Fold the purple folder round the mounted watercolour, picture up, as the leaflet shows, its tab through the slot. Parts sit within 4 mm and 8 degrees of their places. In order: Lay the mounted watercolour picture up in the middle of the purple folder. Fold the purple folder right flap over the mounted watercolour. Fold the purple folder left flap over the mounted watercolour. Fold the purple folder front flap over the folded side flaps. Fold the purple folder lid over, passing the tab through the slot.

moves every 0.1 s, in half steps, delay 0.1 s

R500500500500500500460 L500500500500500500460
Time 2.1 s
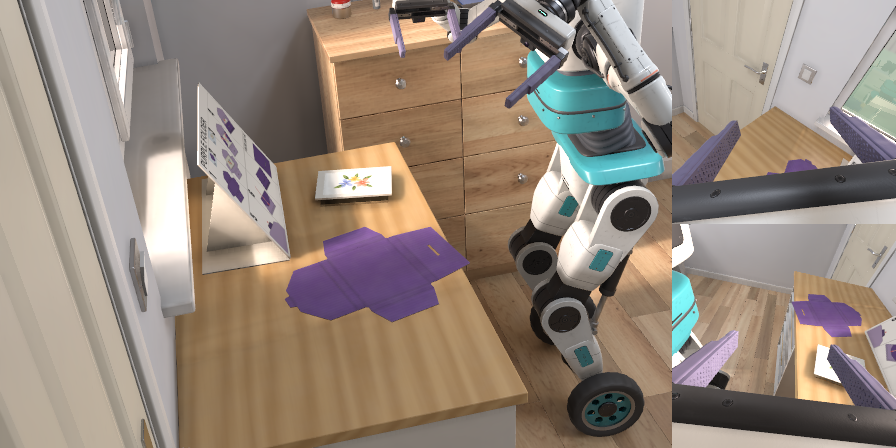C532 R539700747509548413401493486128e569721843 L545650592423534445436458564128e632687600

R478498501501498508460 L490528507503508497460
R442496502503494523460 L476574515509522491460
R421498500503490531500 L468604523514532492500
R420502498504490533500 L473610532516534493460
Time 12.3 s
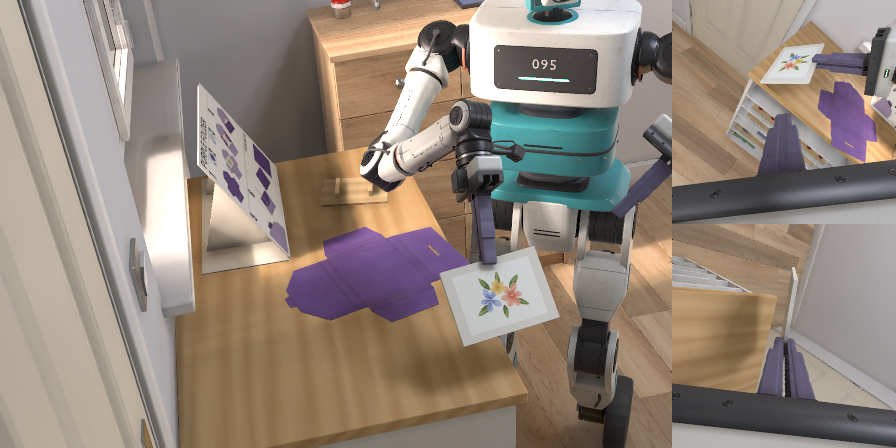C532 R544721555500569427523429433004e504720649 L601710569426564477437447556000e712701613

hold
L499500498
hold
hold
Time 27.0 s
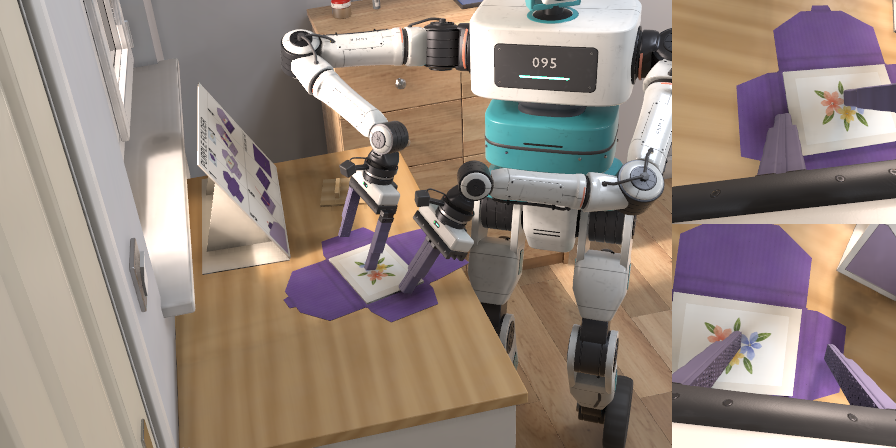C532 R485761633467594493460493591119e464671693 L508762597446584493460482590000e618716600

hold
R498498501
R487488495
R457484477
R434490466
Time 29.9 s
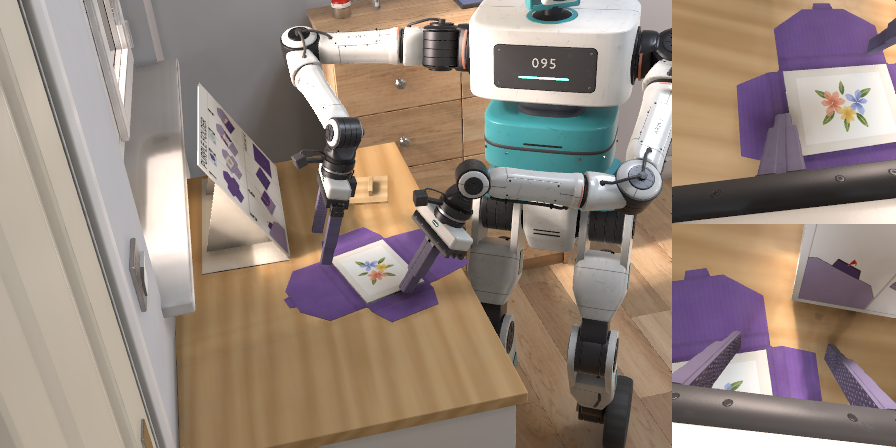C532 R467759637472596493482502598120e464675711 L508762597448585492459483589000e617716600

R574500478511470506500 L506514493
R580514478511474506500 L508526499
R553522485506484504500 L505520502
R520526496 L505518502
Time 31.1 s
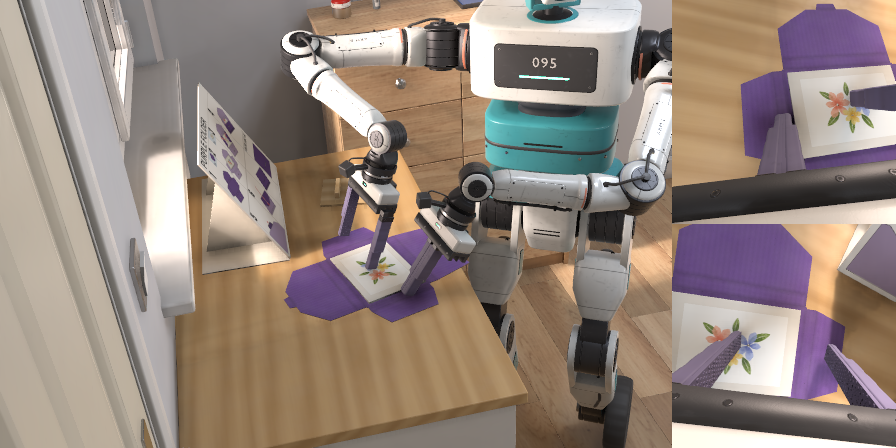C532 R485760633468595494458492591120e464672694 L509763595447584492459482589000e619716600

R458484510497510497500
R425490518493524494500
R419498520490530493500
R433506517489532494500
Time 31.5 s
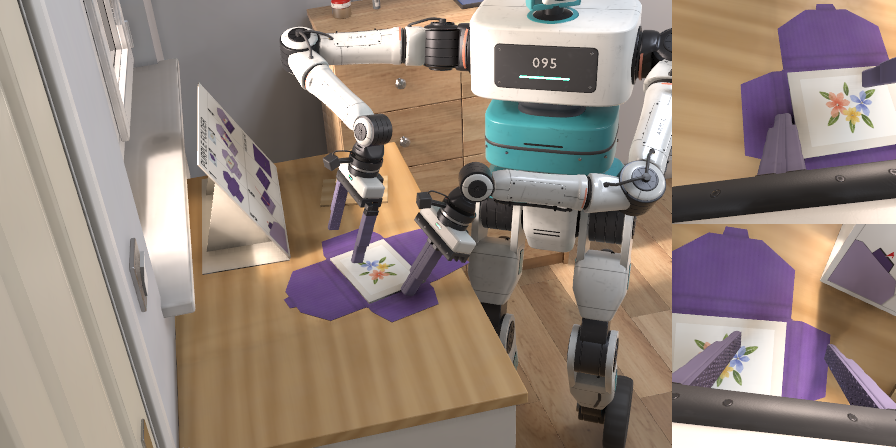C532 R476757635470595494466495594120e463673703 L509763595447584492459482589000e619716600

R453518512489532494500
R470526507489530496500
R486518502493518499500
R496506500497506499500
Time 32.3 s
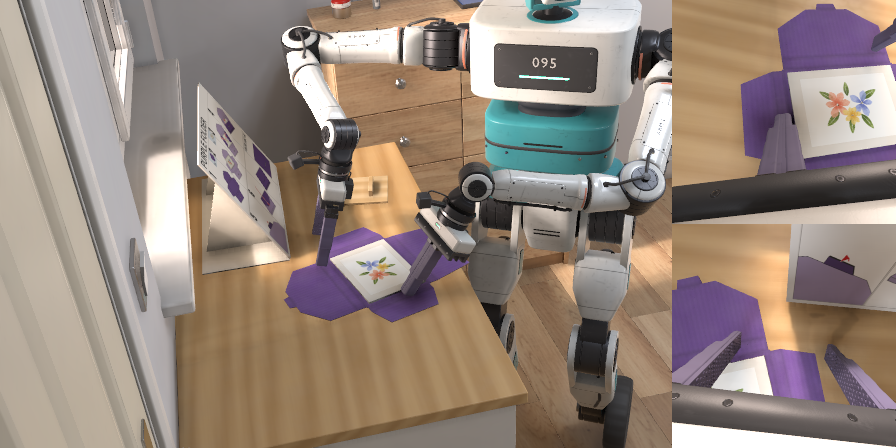C532 R465761638473596492492505599120e464676713 L509763595447584492459482589000e619716600

R508522488504498500500e498490466
R506516484
R506504489
R508490488492494501500
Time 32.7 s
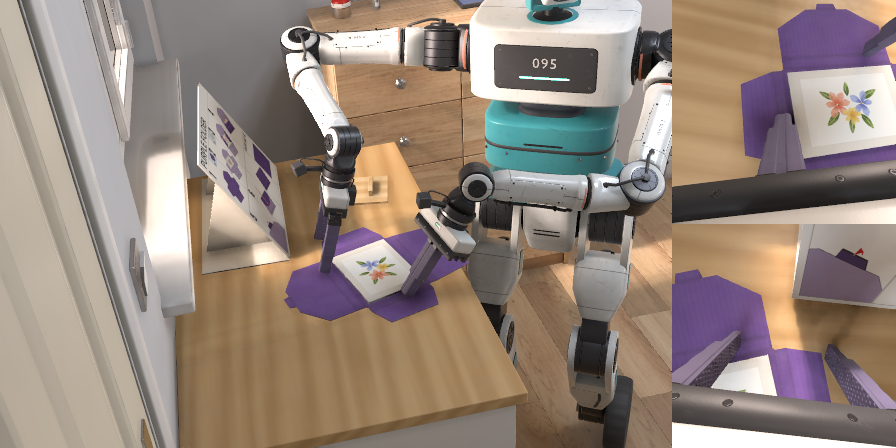C532 R466763636473596495491503600120e463675708 L509763595447584492459483589000e619717600

R509474491487488501500
R514464487489484500500
R521464482495480502500
R525466473497476503500
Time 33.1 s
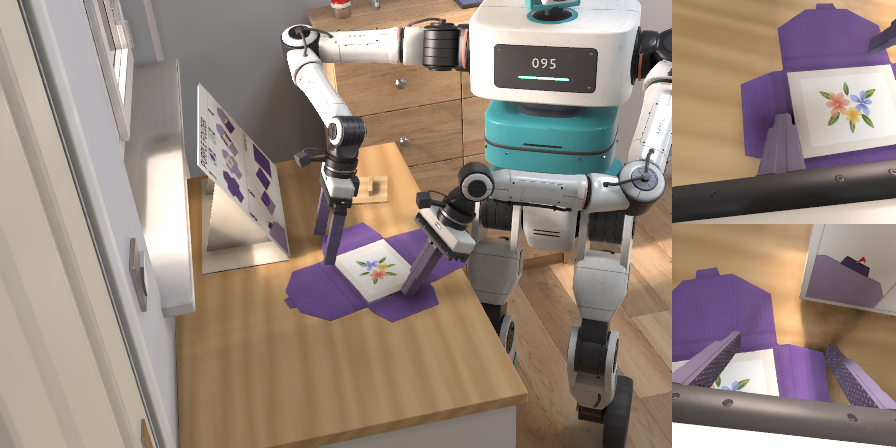C532 R468758635472595487481507598121e464675712 L509763595447584492458483589000e619717600

R531468467495474502500
R534476463484472498500
R529490467474474496500
R518512477473484492500
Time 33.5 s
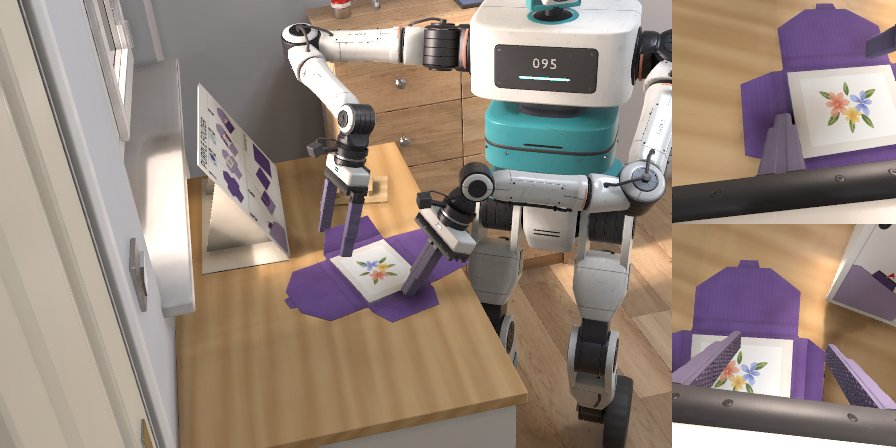C532 R474752629474593475462514591120e464674712 L509763595447584492458482589000e619717600

R509532485479494492500
R502542490499500498500
R503542492517502508500
R502534495523500512500e493480420
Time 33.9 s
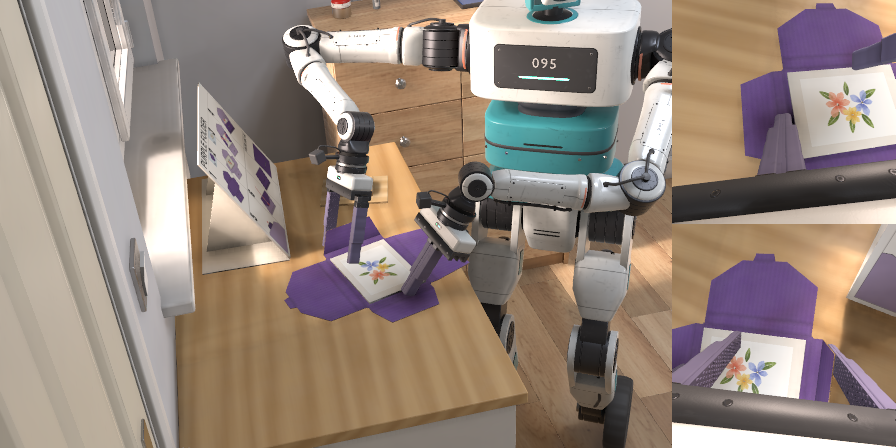C532 R476757626478591466458523588120e464677717 L509763595447584491458483589000e619717599

R501522497519500509500e497482438
R499510494e501490458
R501506493
R503500492
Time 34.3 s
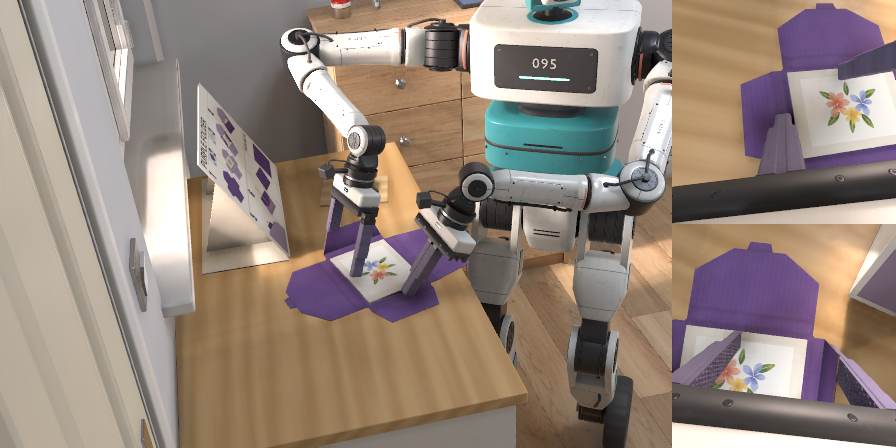C532 R477762625472593478458508590120e463674703 L509763595447584492458483589000e619717599

R501496493499500498500
R501492493
R502486490
R505486487495498498500
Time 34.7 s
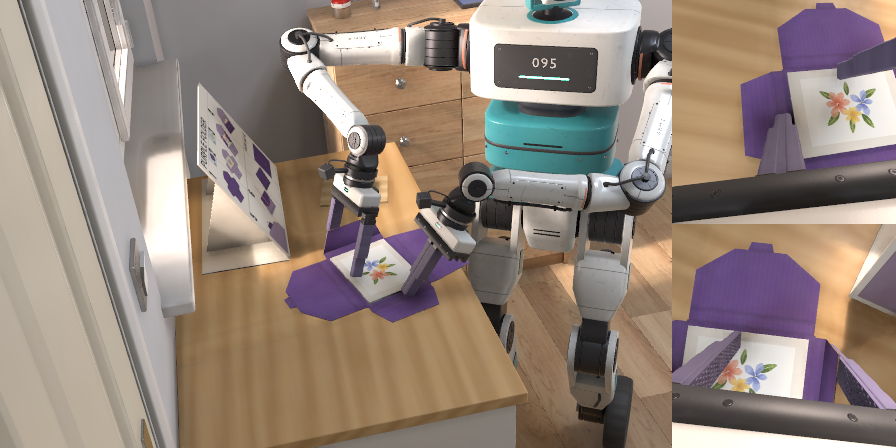C532 R477761625472594479458507590120e463673702 L509763595447584492458483589000e619716600

R506486484
R506488484495500498500
R507490486494500496500
R505482491491500495500
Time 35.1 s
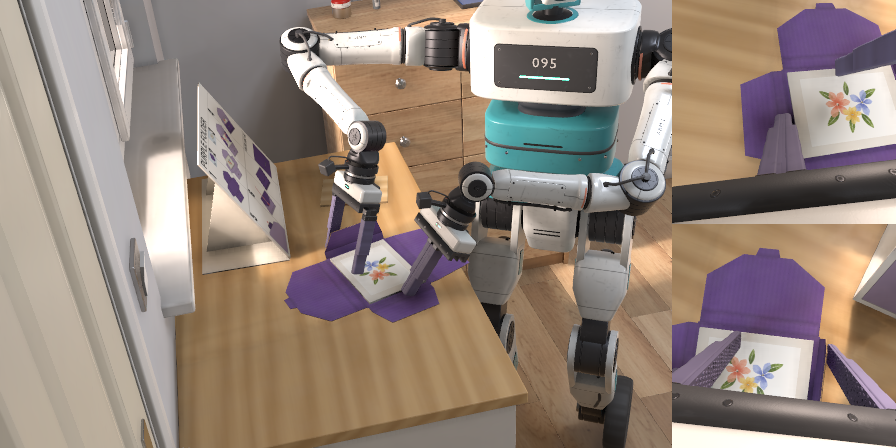C532 R478759623473593477458510590120e464673702 L509763595447584492458483589000e619716600

R502470495489500496500
R505452487487500495500
R510442474485500491500
R515466465483500492500
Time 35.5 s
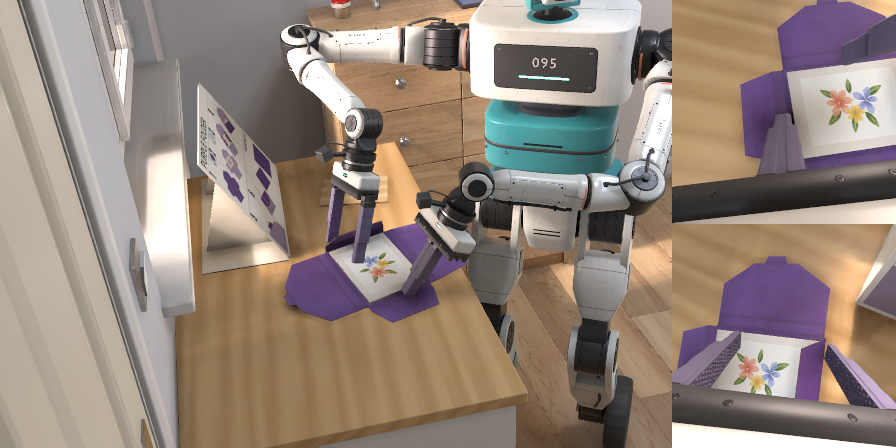C532 R479751620477592469458519589120e463673707 L509763595447584492458483589000e619716600

R515500465482500493500
R512520473483500492500
R507526482488500492500
R503528488492500497500
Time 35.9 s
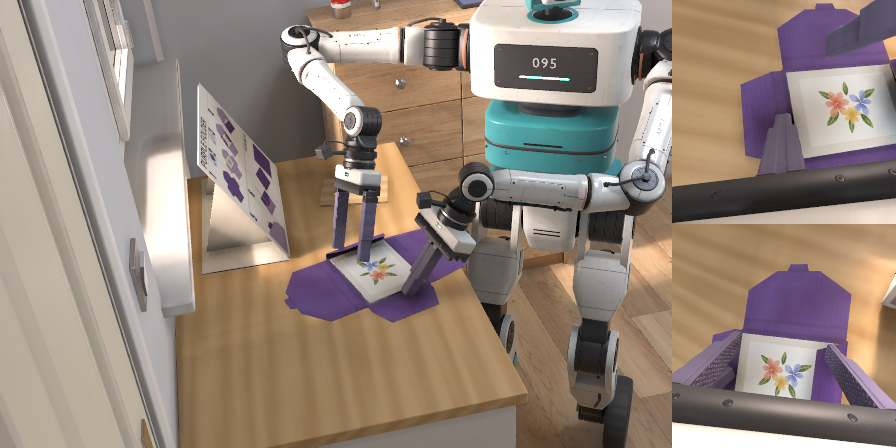C532 R482750614482589458460532586120e463674708 L509763595447584492458483589000e619716600

R501528493497500499500
R501524497
R501518502
hold
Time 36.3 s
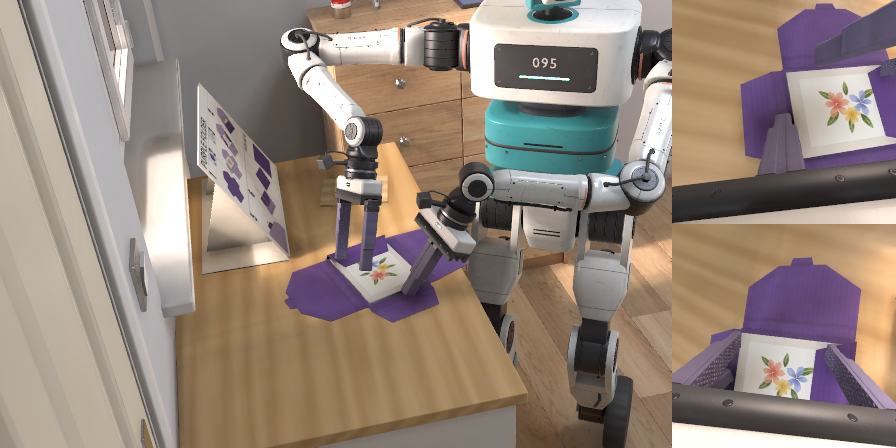C532 R483755613482588456460534585119e463675707 L509763595447584492458483589000e619716600

hold
R499510503
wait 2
R499510507
R496510511
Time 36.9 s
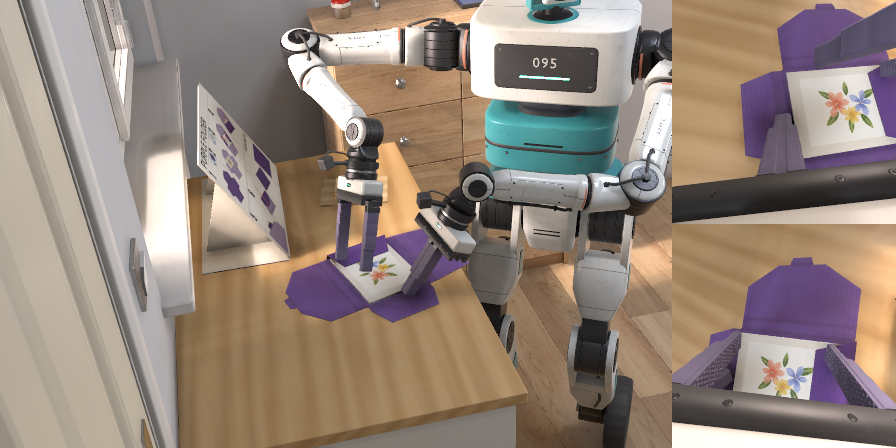C532 R483755613482588457459534585119e463675707 L509763595447584492458483589000e619716600

R495510513
R494512516 L503514501
R497520512501500497500 L498502501
R500528511 L499486494498500496500
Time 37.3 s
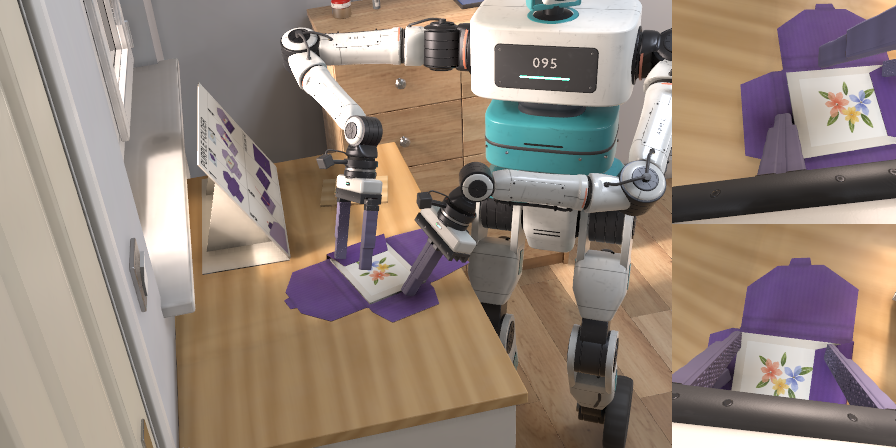C532 R482755614482588456459534585118e463676709 L509763595447584492458482589000e619716600

R501526508 L513476461486500498500
R501526508 L529476428473498499500
L534496419466498498500
L528510431467498499500
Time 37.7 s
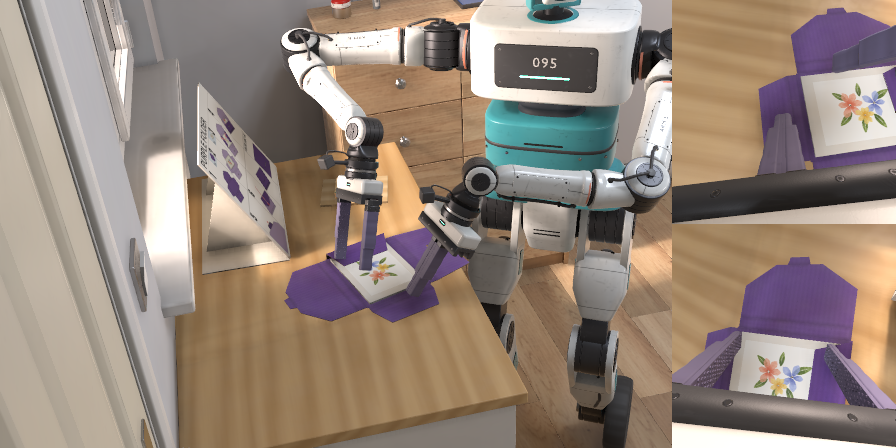C532 R483756614481588456458533585118e463676709 L512759587448584483458492590000e621713597

L515510460479500498500
L503506488493500499500
hold
hold
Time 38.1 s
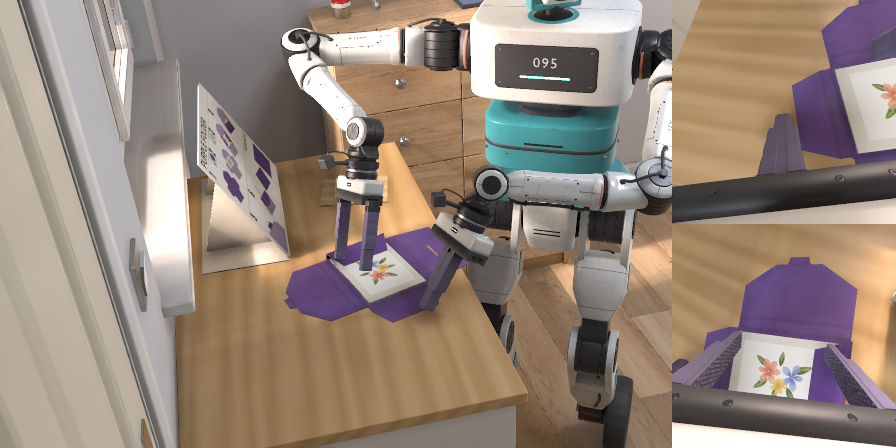C532 R483756614481588457458533585118e463676708 L517760578449580469457507590000e625713595

hold
hold
L497502499
L497504499
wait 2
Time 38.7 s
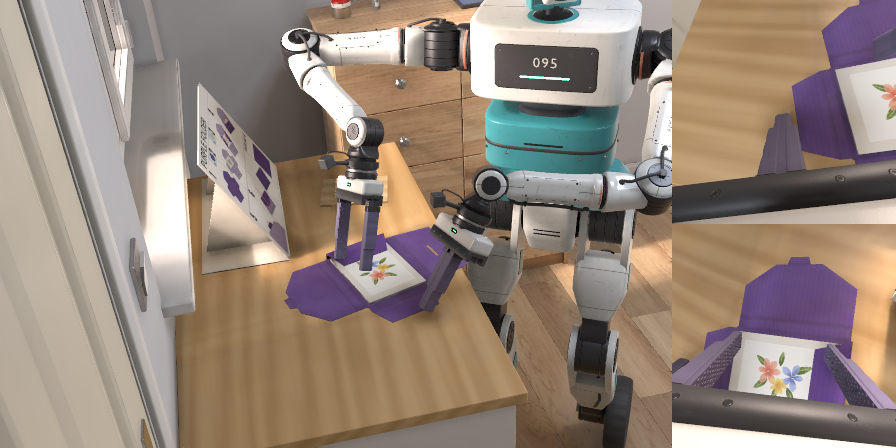C532 R483756614481588457458533585118e463676708 L516760578449580469457507590000e625714595

hold
L495512504499500498500
L495520509
L492516512497500499500
L492504512
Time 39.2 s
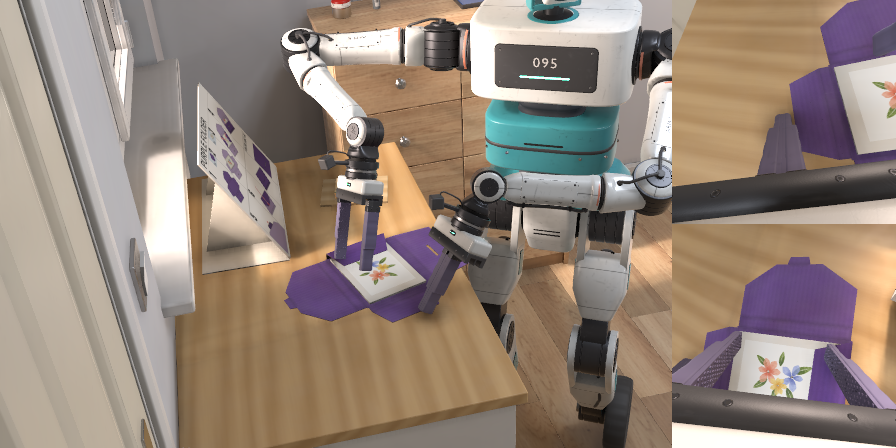C532 R483756614481588457458533585118e463676708 L516762579450581469457508590000e624714596

L493492510505500502500
L494482507513500505500
L491472510517502508500
L489468516520502511500
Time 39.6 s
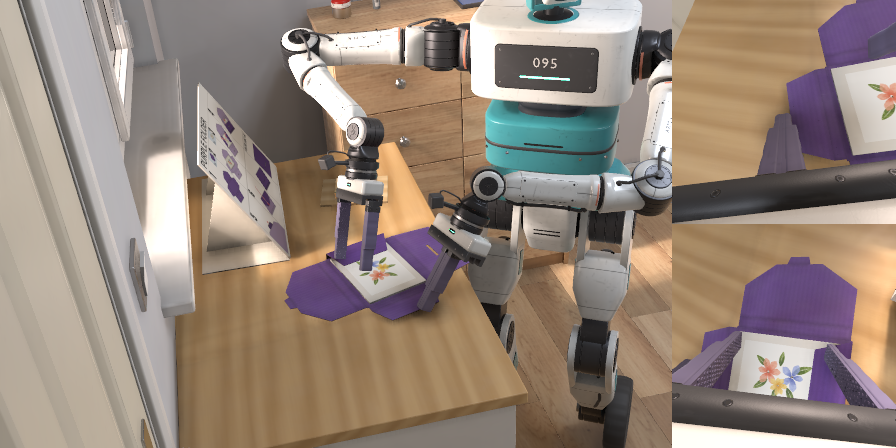C532 R483756614481588457458532585118e463676708 L516761580449581471456505590000e624714595

L485468524525500511500
L481474532527500512500
L478488538531502515500e504522509
Re501502508 L479508538533502516500
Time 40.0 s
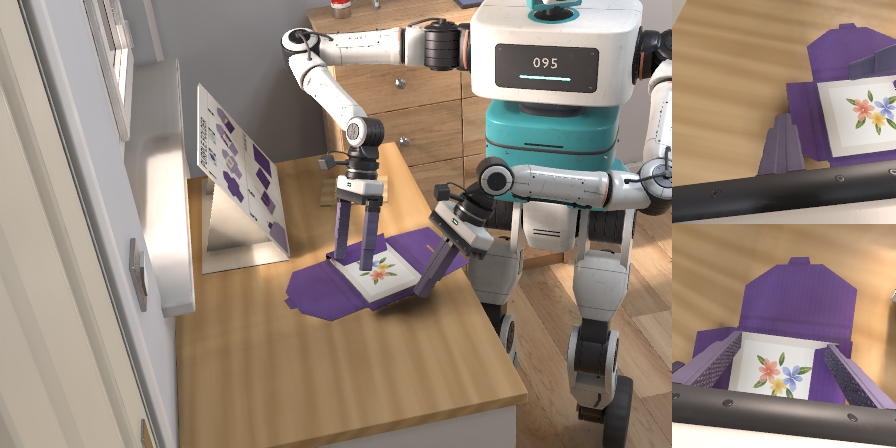C532 R483756614481588457458532585118e463676708 L514754584443580484457487589000e626714595

L485530526533500516500
L491546515525500513500
L492542508503500501500
L495530504480500489500
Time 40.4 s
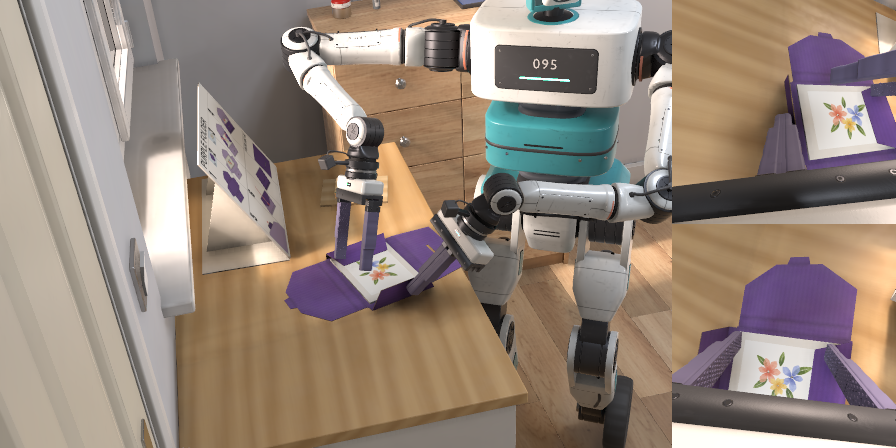C532 R483756614481588457458532585118e463675708 L511757590435576501459464584000e629722598

L495516504467500484500
L496508502467500484500
L497508503475500487500
L495506504483500490500
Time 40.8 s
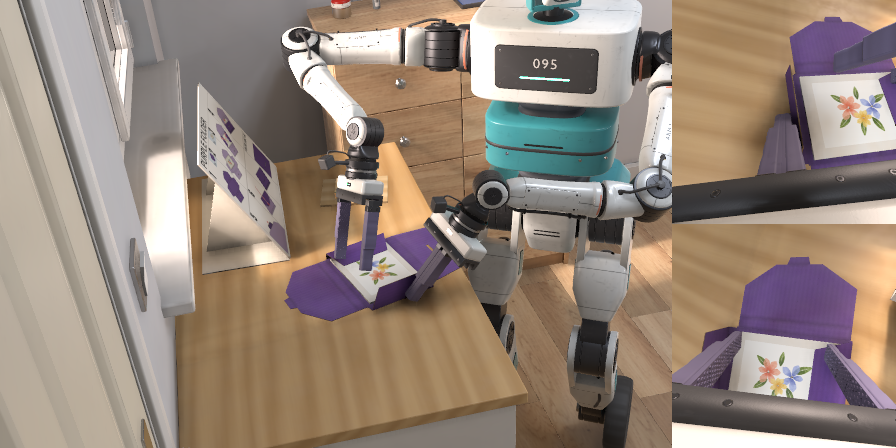C532 R483756614481588457458532585118e463675708 L511762591441580487457483589000e624720599

L495502504
L495498504
L496492506505502502500
L494488507
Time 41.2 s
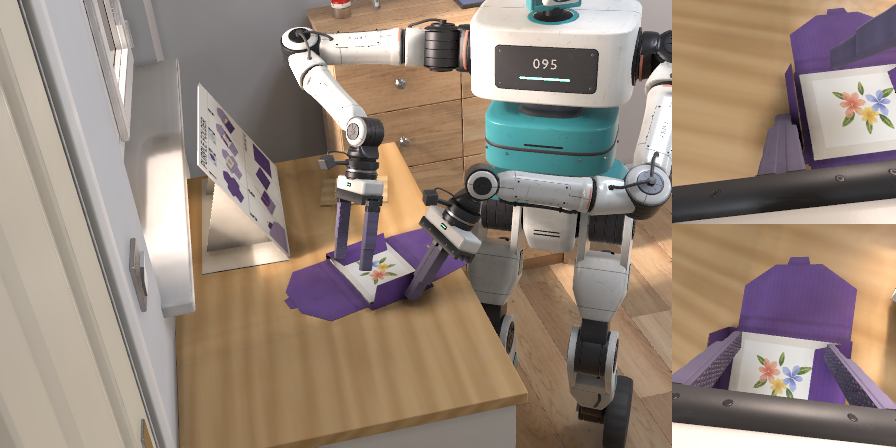C532 R483756614481588457458532585118e463675708 L510763591445581480456493590000e622719599

L491488510505500502500
L490488513506500504500
L489492516509500505500
L490496513509500505500
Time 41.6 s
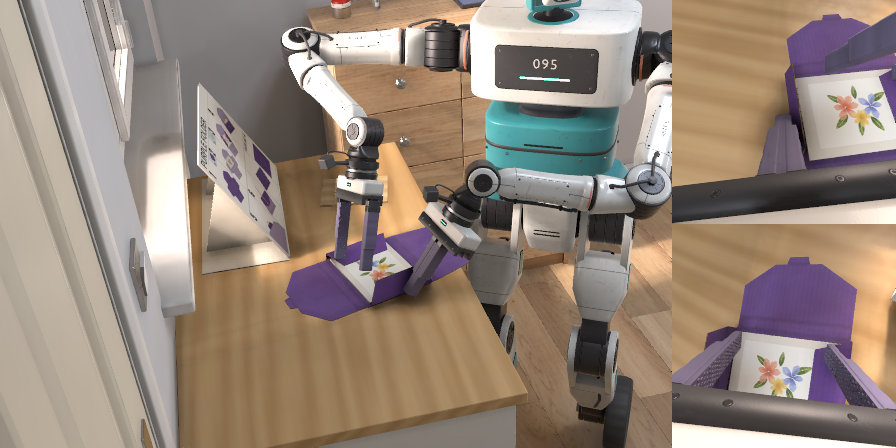C532 R483756614481588457458532585118e463675708 L510760593443580483457489590000e622718599

L492490508511500504500
L495478504513500505500
L491458510517502508500
L486454524519502509500
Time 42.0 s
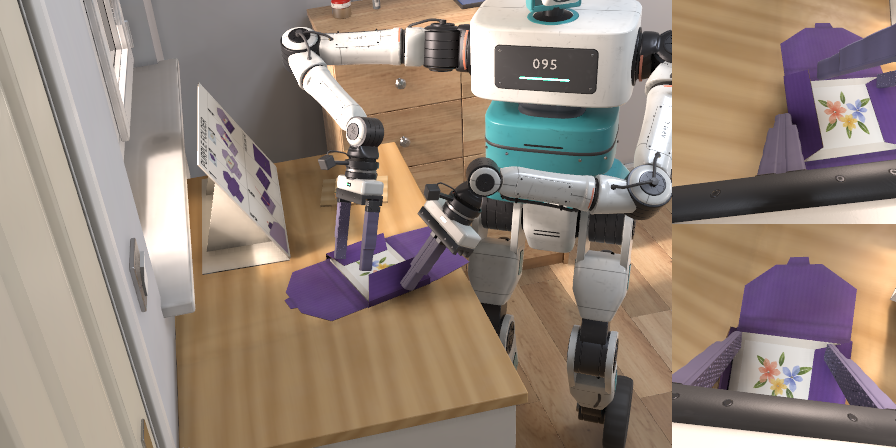C532 R483756614481588457458532585118e463675708 L509757595440579489457480588000e622718599

L481478532517500508500
L482512534514500507500
L485530526
L488532518503500501500
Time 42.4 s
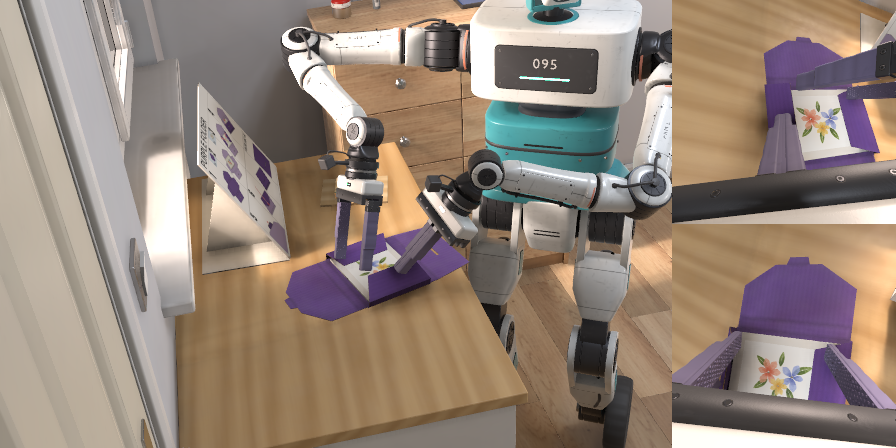C532 R483756614481588457458532585118e463675708 L506752601435576499460467585000e622720600

L490528513
L494524507
L501522502
L505520498
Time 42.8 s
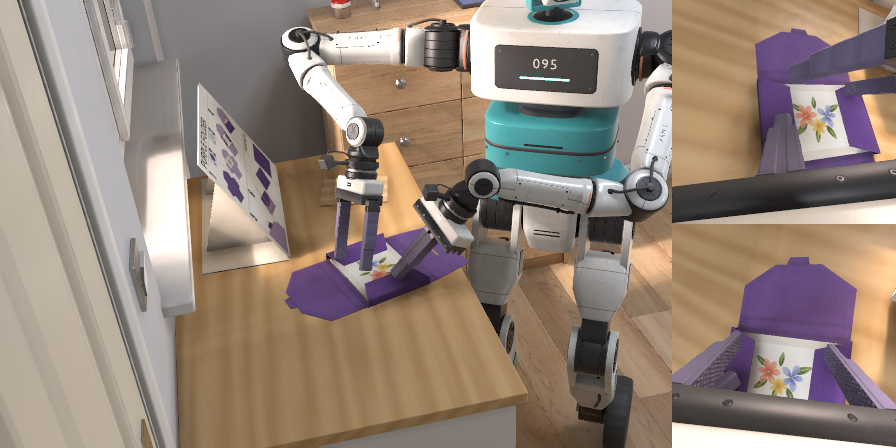C532 R483756614481588457458532585118e463675708 L504758604435576500460466585000e621722602

L505516498
hold
hold
R500522504511502500500
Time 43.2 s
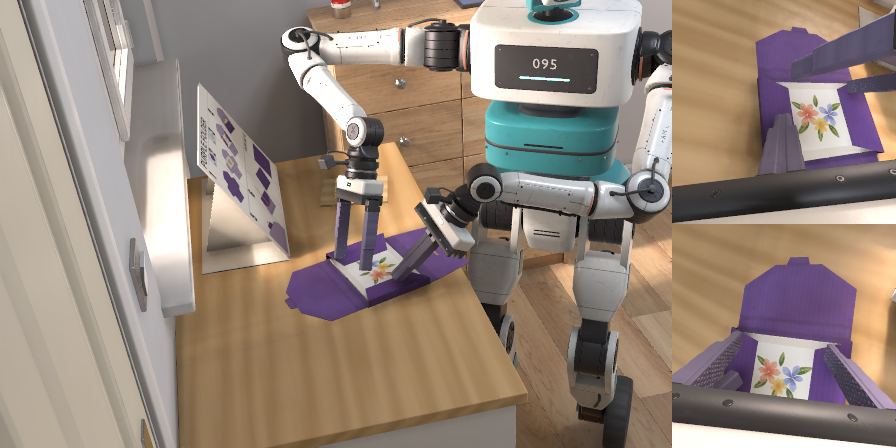C532 R483756614481588457458532585118e463675708 L504759604434575499460465585000e622723602

R499524503522502506500
R500526500528502509500 L504512498502498495500
R500530500526500510500
R503534501525500511500
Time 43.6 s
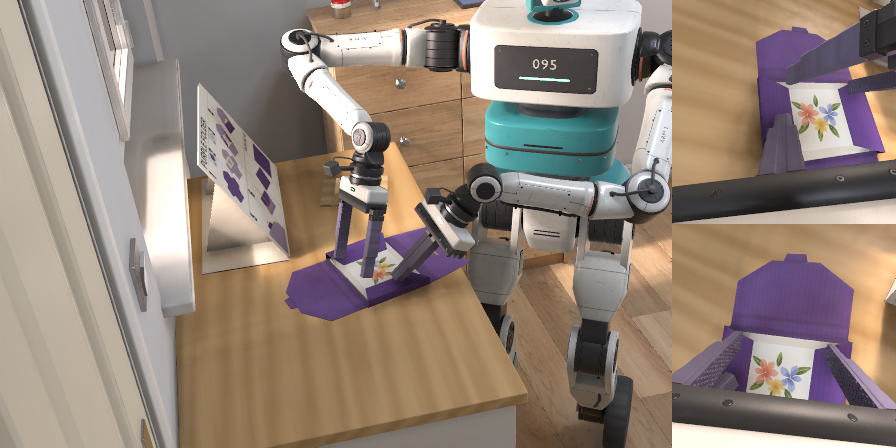C532 R483758614476592470457517589119e464672696 L504759604434575499460465585000e622723602

R504536500522500510500 L504510498
R503532503512500503500 L500496500
R503524503 L503480503502500495500
L530476518505506487500
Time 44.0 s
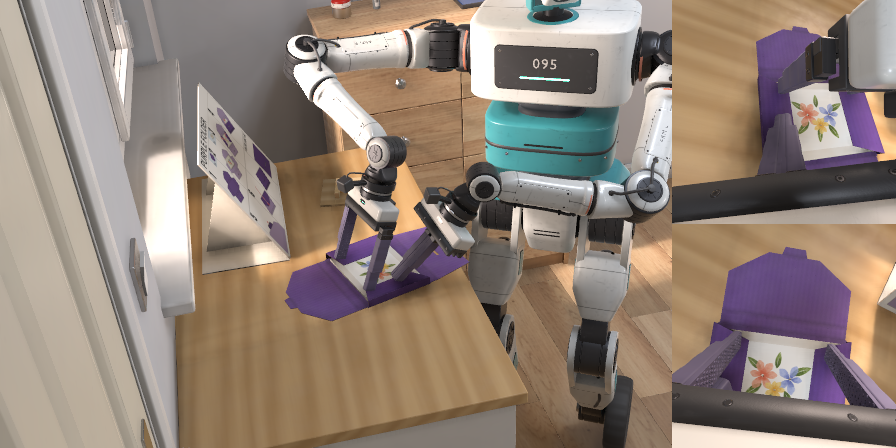C532 R483761613467593485456499590119e467670682 L504759604435576499459466585000e622723602

L561482534509514476500
L577490540513516470500
L576494539514516468500
L572500538514516468500
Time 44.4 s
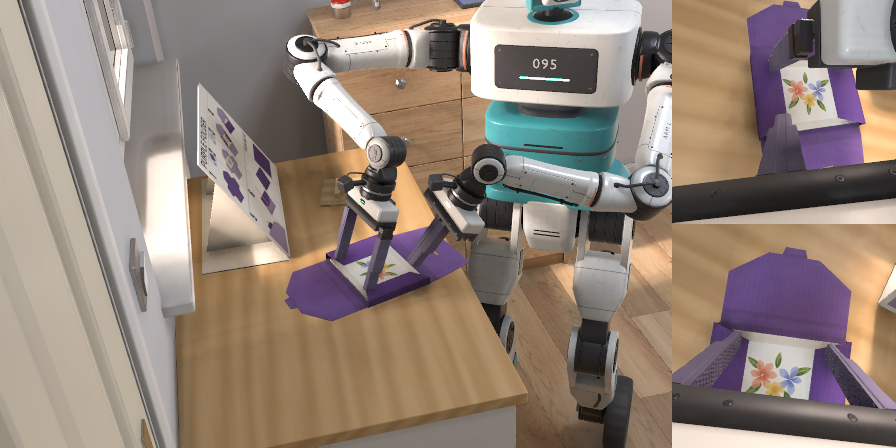C532 R483761613467593485456499590119e467671682 L516754610447584508461466586000e623719598

L568504535512516468500
L565508533513516470500
L561512530515516469500
L555518526514516468500
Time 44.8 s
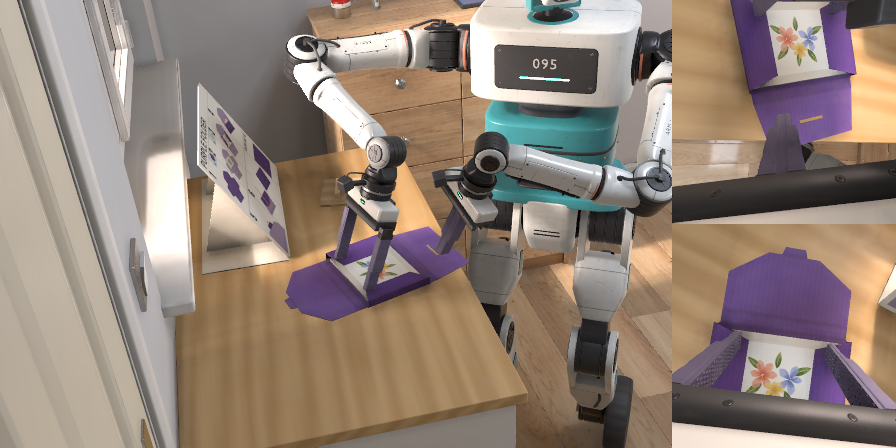C532 R483761613467593485456499590119e467671682 L531755618468592522463467587000e623715596

L550520524512516468500
L546524521512516468500
L540524517511516471500
L523516512508510483500
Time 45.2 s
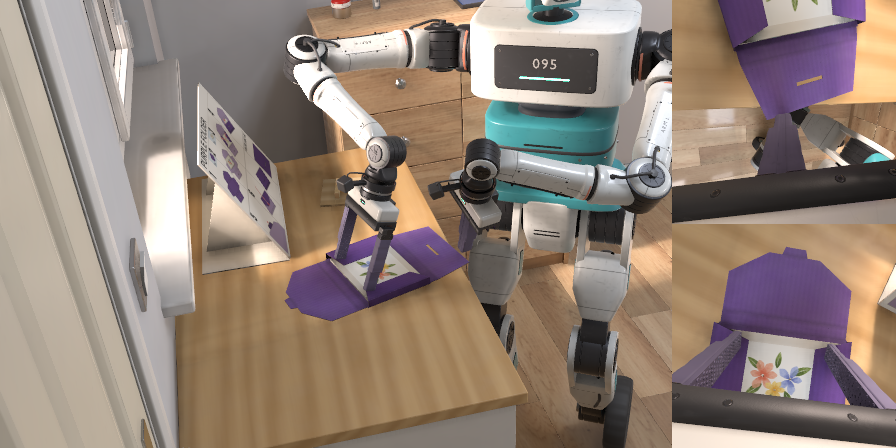C532 R483761613467593485456499590119e467671682 L542759624493594533466467588000e620714597

L508506503504502494500
L499502498
hold
L495504498
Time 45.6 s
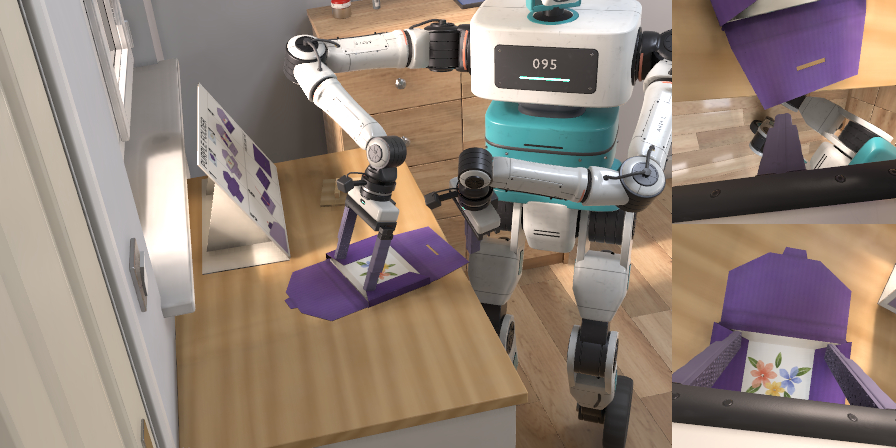C532 R483761613467593485456499590119e467671682 L546761625502593537467466588000e618713598

L493516499497500503500
L488528499497500508500
L487522495498500510500
L488510492497500512500
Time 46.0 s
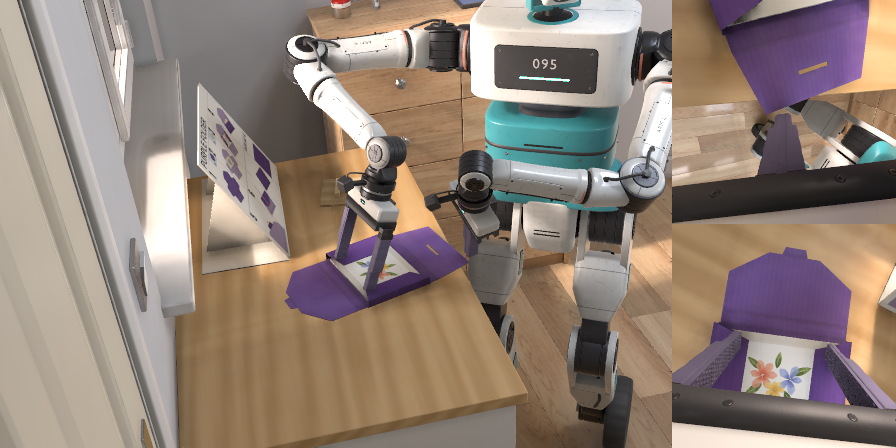C532 R483761613467593485456499590119e467671682 L545764625499593536468466588000e619715598

L490504493495500513500
L491502495495500513500
L491500495495500513500
L491496495496502515500
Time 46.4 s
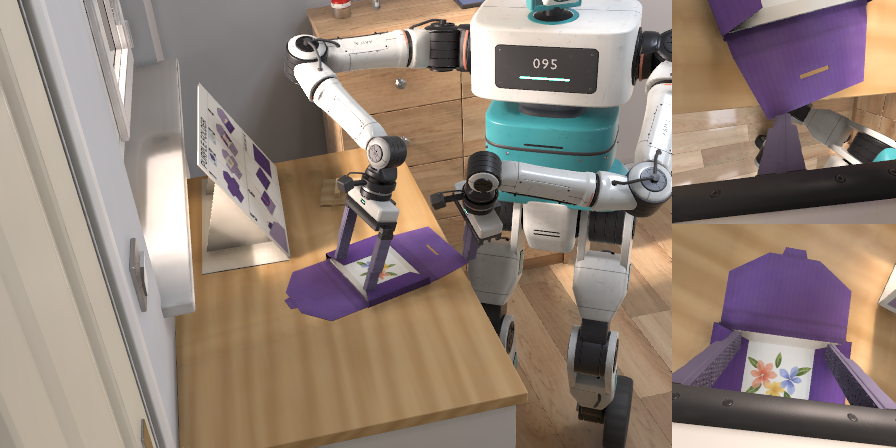C532 R483761613467593485456499590119e467671682 L544765625491594533471466590000e622717598

L491492495496506515500
R502524505500500496500 L491490495496508515500
Re500500500 L490486493496508515500
L490482493498510516500
